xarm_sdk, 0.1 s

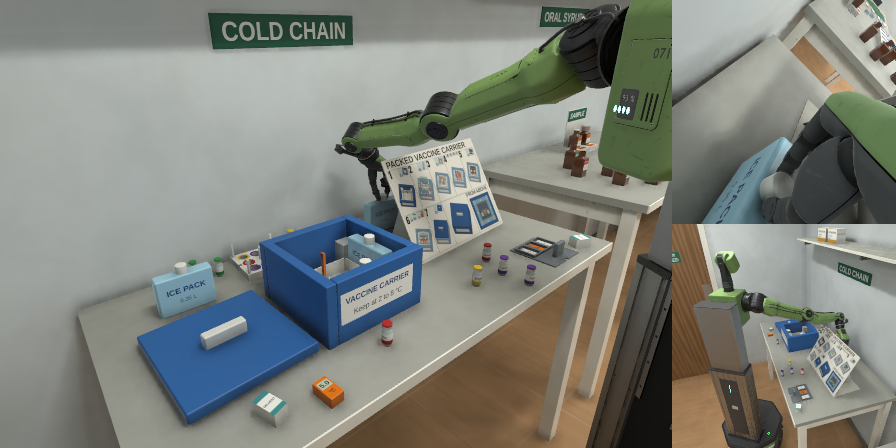R 322 -698 122, -7 10 -99, -82 -58 0, 10, tips 16 28 124, 15 63 125, 6 44 70, -10 41 61. Base. Camera 589 521 548, -9 -92 -39, -99 11 -4
arm.set_servo_cartesian([321.7, -698.1, 122.2, -179.9, 7.0, -54.6])
arm.set_gripper_position(90)
arm.move_thumb(15.6, 28.2, 124.3)
arm.move_index(15.2, 62.9, 125.3)
arm.move_middle(6.4, 44.0, 69.8)
arm.move_ring(-10.0, 40.7, 60.9)
base.move(0.0, 0.0, 0.0)

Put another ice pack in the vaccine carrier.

arm.set_servo_cartesian([321.2, -698.2, 151.3, -180.0, 7.0, -54.7])
arm.set_gripper_position(0)
arm.move_thumb(17.3, 47.9, 118.3)
arm.move_index(18.3, 43.9, 118.4)
arm.move_middle(6.4, 43.9, 67.4)
arm.move_ring(-10.0, 40.7, 59.3)
base.move(0.1, 0.0, 0.0)
